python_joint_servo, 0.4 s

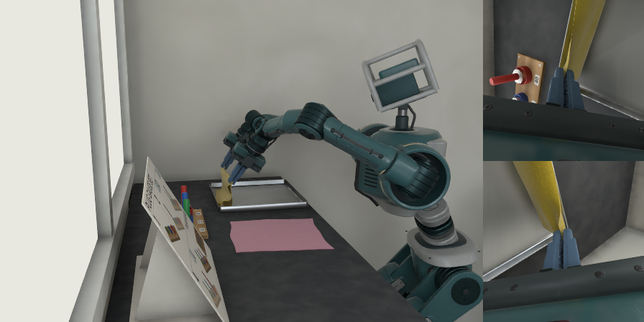R joints 101 58 -89 93 -104 73 -61, 595 -329 955, 56 -2 -83, 82 14 55, 3. L joints 120 -6 -114 74 -86 61 -2, 556 -107 953, 56 -9 -82, -83 -14 -54, 3. Torso joints 261. Base. Camera 475 1543 1357, 3 -98 -20, -100 -3 -1
right.servo_j([1.765, 1.014, -1.548, 1.624, -1.819, 1.277, -1.069])
right.gripper.move(0.003)
left.servo_j([2.103, -0.097, -1.984, 1.300, -1.505, 1.069, -0.034])
left.gripper.move(0.003)
torso.move(0.261)
base.move(0.000, 0.000, 0.000)

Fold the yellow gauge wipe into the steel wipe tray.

right.servo_j([1.703, 1.149, -1.573, 1.820, -1.873, 1.238, -0.992])
right.gripper.move(0.006)
left.servo_j([2.113, -0.116, -2.031, 1.472, -1.562, 1.019, 0.169])
left.gripper.move(0.006)
torso.move(0.262)
